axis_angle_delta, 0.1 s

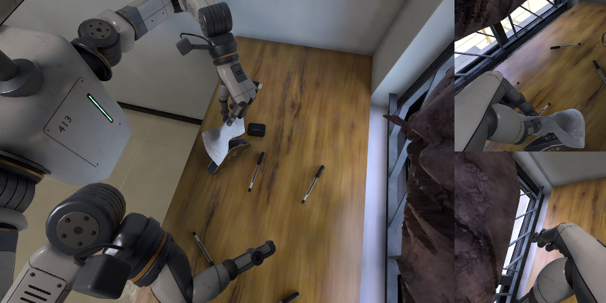R 531 -202 390, 86 36 -37, 21 -90 -38, 96, tips 15 -12 123, 21 106 124, 4 106 125, -13 107 122, -28 104 102. L 377 136 222, -16 -34 -93, -89 45 -1, 0, tips 15 -38 125, 17 -52 126, 6 -45 63, -10 -43 56, -22 -42 51. Camera 497 -174 730, -17 40 -90, 96 28 -6

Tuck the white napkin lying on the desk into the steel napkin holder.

right position: 0.0 0.0 0.0
left position: -0.2 0.4 0.0; rotation: 0.43 -0.07 -0.90 0.4; thumb: 0.2 -1.6 -0.6; index: 0.2 1.7 -0.7; middle: 0.0 0.0 0.0; ring: 0.0 0.0 0.0; little: 0.1 0.1 0.0
